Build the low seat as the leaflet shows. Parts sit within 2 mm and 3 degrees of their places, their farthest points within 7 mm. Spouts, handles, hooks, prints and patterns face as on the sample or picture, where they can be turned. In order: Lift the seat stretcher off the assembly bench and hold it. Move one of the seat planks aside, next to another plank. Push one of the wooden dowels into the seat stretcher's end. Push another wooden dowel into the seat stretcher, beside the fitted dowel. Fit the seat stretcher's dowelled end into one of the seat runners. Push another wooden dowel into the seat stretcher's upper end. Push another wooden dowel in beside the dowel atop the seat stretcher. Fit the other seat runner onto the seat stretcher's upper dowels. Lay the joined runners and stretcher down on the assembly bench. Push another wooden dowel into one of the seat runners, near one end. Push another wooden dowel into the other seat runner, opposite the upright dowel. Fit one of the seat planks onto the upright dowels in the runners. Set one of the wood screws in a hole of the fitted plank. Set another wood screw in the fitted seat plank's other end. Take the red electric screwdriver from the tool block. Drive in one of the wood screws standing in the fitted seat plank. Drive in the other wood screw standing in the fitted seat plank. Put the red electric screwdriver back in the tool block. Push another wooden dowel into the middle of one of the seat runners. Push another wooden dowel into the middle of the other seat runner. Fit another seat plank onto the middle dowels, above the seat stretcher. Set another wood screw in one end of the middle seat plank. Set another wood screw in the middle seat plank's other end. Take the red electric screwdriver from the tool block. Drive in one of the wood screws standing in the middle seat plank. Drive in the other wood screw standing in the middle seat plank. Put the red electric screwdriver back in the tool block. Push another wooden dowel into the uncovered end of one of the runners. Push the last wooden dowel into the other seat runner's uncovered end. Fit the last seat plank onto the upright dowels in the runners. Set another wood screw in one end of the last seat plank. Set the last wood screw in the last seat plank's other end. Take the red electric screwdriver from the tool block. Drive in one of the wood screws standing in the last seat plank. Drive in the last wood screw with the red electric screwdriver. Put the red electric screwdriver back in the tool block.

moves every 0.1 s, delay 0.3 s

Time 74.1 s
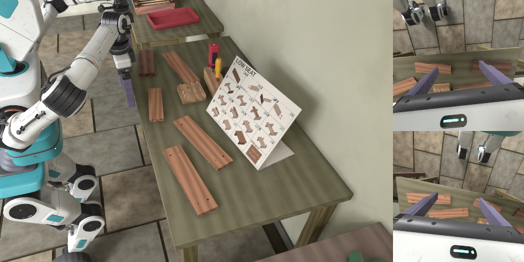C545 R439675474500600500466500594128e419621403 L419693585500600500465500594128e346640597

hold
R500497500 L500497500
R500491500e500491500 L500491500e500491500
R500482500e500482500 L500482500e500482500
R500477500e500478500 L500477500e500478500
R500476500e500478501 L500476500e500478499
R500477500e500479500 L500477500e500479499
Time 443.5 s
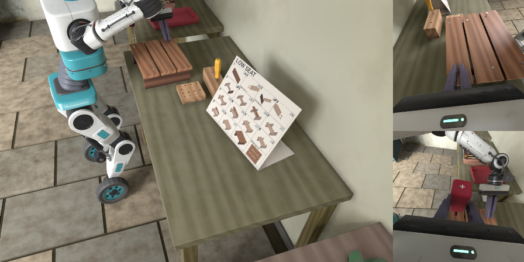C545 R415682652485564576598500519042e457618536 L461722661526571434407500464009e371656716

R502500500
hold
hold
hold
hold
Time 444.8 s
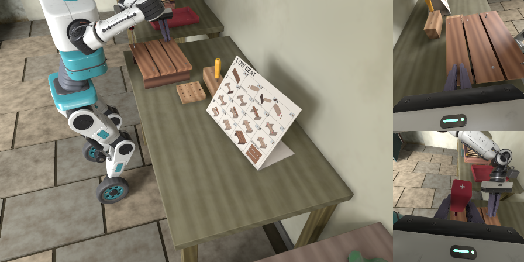C545 R413686650485564576598500519042e459621537 L461722661526570434407500464009e371657716

hold
R501510502
hold
hold
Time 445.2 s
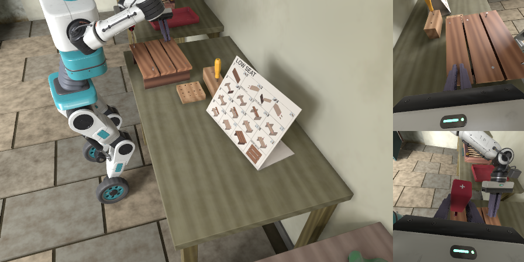C545 R413687651486564576598499520042e459621538 L461722661526570434407501464009e371657716

hold
R502510501
hold
hold
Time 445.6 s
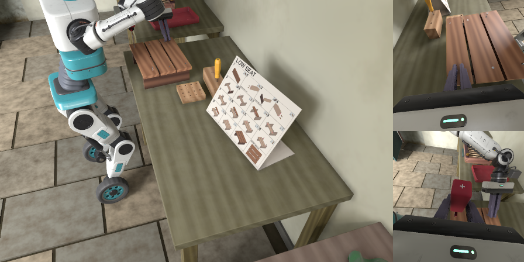C545 R413687651485564576598499520042e459621538 L461722661526570434407501464009e371657716

hold
R501513504
R501516505
R501517505
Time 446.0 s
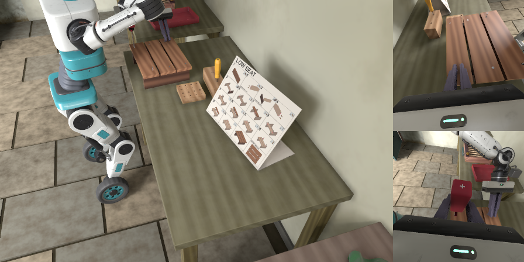C545 R413687651486564575598499520042e459621538 L461722661526570434407501464009e371657716

R502517504
hold
hold
R502517504
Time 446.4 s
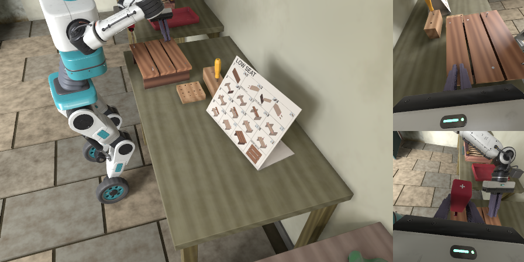C545 R413687651486565575598498520042e459620539 L461722661526570434407501464009e371657716

hold
hold
hold
hold
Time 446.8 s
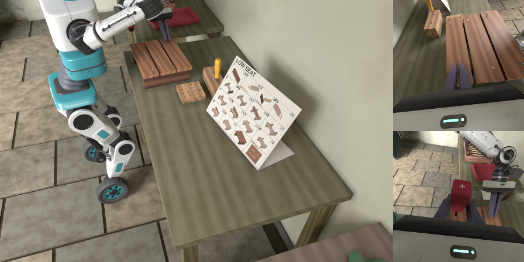C545 R413688651486565575598498520042e459621539 L461722661526570434407501464009e371657716

hold
hold
hold
R502515504501501502500
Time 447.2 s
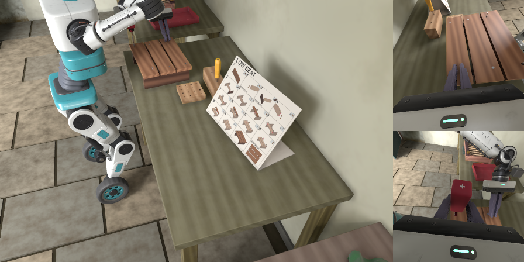C545 R413688651486565575598498520042e459621540 L461722661526570434407501464009e371657716

hold
hold
hold
R502514504
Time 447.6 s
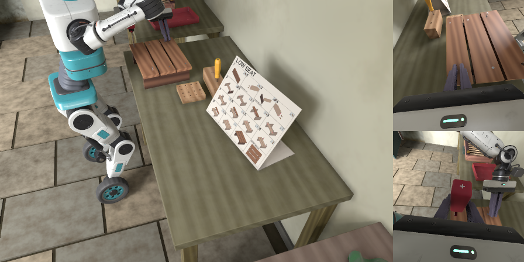C545 R413689651486565574598499520042e459621540 L461722661526570434407501464009e371657716

R502514504
hold
R502514503
hold
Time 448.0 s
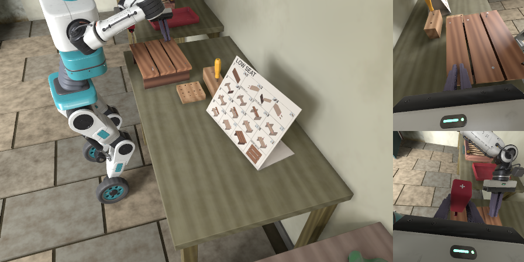C545 R413689651486565574598499520042e459621540 L461722661526570434407501464009e371657716

R502514504
R502514504
hold
hold
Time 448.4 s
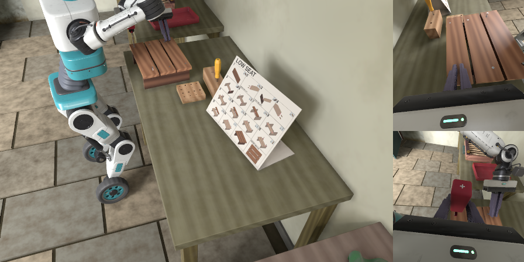C545 R413689651486565574598499520042e459622540 L461722661526570434407501464009e371657716

R502514503
hold
hold
R502514504
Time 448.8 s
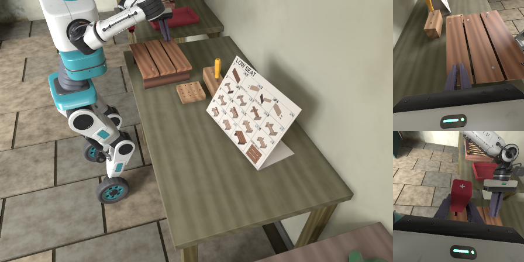C545 R413690651486565574598499520042e459622540 L461722661526570434407501464009e371657716

hold
hold
hold
R502514503
